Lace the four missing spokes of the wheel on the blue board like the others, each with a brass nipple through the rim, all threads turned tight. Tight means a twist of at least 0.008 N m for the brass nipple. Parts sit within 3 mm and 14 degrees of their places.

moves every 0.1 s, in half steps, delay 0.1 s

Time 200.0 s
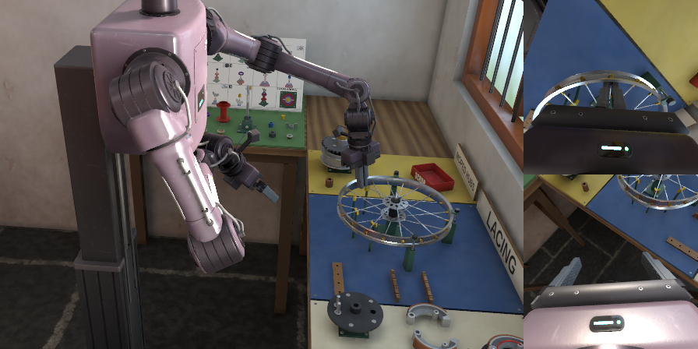C530 R506697574551575541562500422110e482662468 L581717615522597500581482556004e500627646

L498498499520492468500
L498498499519494469500
L498498499519494472500
L498498499513494480500
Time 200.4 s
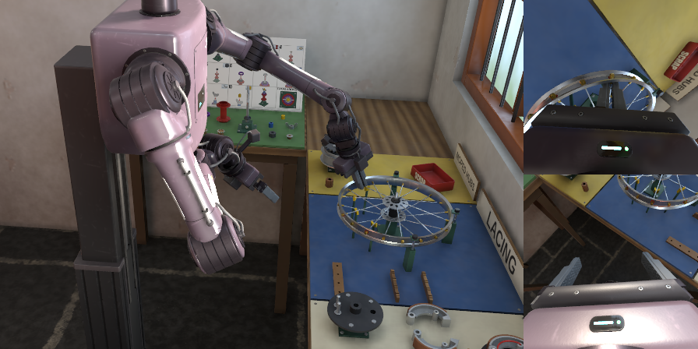C530 R506697574551575541562500422110e482662468 L582716615544588515570455555004e494628650

L497498498507498491500
L497498498498502503500
L498498499489504517500
L498498499484506523500
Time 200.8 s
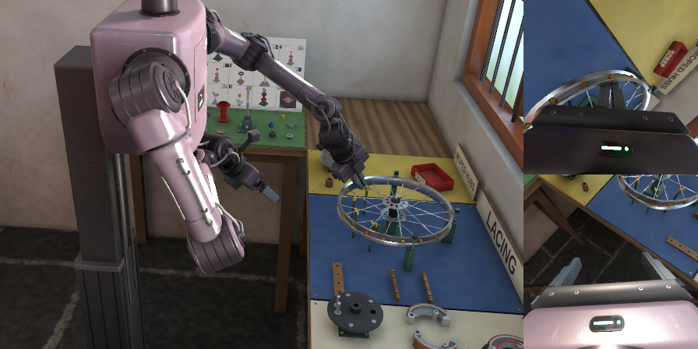C530 R506697574551575541562500422110e482662468 L581716615547586518568452555004e494628650

L497498498482506527500
L495498496486504522500
L497498498494502511500
hold
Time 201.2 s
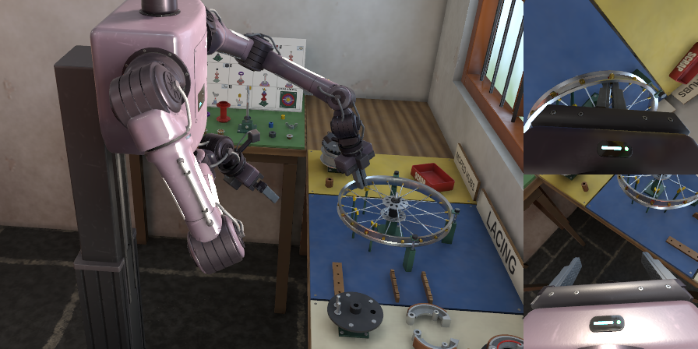C530 R506697574551576541562500422110e482662468 L581717615532594506577470556004e497627648

hold
L497496498500500500520
hold
L498498499
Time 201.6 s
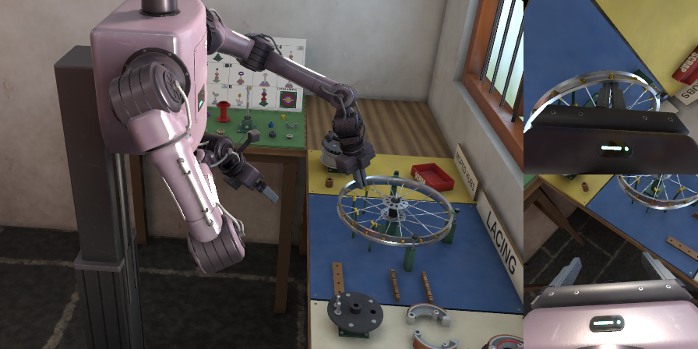C530 R506697574551575541562500422110e482662468 L581716615532595506577470556004e498627648

hold
hold
hold
L497494498
